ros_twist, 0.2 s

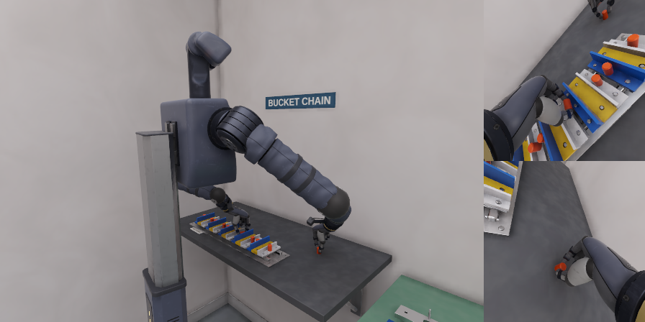R 528 -90 25, 1 3 -100, 33 94 3, 5, tips 17 32 124, 16 60 125, 7 45 63, -10 43 56, -22 42 51. L 309 189 49, 2 0 -100, -99 10 -2, 8, tips 15 -31 124, 15 -66 125, 7 -43 67, -10 -40 59, -21 -39 54. Base. Camera -323 -890 617, 50 85 -18, 86 -51 -2

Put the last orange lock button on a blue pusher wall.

right_twist: {linear: {x: 0.000, y: 0.000, z: 0.000}, angular: {x: 0.00, y: 0.00, z: 0.00}}
right_gripper: {position: 0.000}
right_thumb: {thumb_x: 0.000, thumb_y: 0.000, thumb_z: 0.000}
right_index: {index_x: 0.000, index_y: 0.000, index_z: 0.000}
right_middle: {middle_x: 0.000, middle_y: 0.000, middle_z: 0.000}
right_ring: {ring_x: 0.000, ring_y: 0.000, ring_z: 0.000}
right_little: {little_x: 0.000, little_y: 0.000, little_z: 0.000}
left_twist: {linear: {x: 0.000, y: 0.000, z: 0.024}, angular: {x: 0.00, y: 0.00, z: 0.00}}
left_gripper: {position: 0.000}
left_thumb: {thumb_x: 0.000, thumb_y: 0.000, thumb_z: 0.000}
left_index: {index_x: 0.000, index_y: 0.000, index_z: 0.000}
left_middle: {middle_x: 0.001, middle_y: 0.000, middle_z: -0.009}
left_ring: {ring_x: 0.000, ring_y: -0.004, ring_z: -0.008}
left_little: {little_x: -0.002, little_y: -0.005, little_z: -0.005}
cmd_vel: {linear: {x: 0.000, y: 0.000}, angular: {z: 0.00}}
